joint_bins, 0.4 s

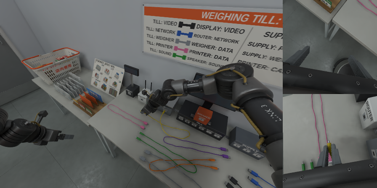R joints 91 13 -120 87 -31 -5 -75, 603 -11 101, 26 43 -86, 85 -52 0, 10. L joints 72 81 -87 132 -59 -27 -58, 414 424 137, 41 -7 -91, -17 -98 0, 110. Torso joints 783. Base. Head 0 42. Camera 134 0 685, 74 0 -67, 0 -100 0

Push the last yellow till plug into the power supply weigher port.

139 142 132 197 103 69 198 1 129 128 129 128 127 129 129 255 127 128 128 128 128 128
